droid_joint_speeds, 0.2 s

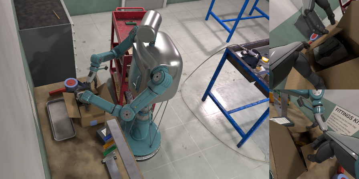R joints 23 25 -31 114 44 -73 10, 415 -72 169, -14 24 -96, 80 60 3, 30, tips 15 24 125, 21 69 125, 4 69 125. L joints 44 11 -42 76 54 -67 -35, 510 18 130, 1 -3 -100, -35 94 -3, 96, tips 13 37 105, 21 -130 107, 5 -133 106. Torso joints 376. Base. Camera 601 1145 1526, -27 -62 -73, -95 28 11

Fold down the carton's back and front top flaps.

[0.03, 0.04, 0.00, 0.02, 0.12, 0.01, -0.11, 0.69, 0.000, 0.000, 0.000, 0.000, 0.000, 0.000, 0.000, 0.000, 0.000, 0.08, -0.09, -0.06, -0.14, 0.00, -0.02, -0.07, 0.00, 0.006, -0.001, -0.001, 0.000, 0.000, 0.000, 0.000, 0.000, 0.000, 0.000, 0.000, 0.000, 0.00]
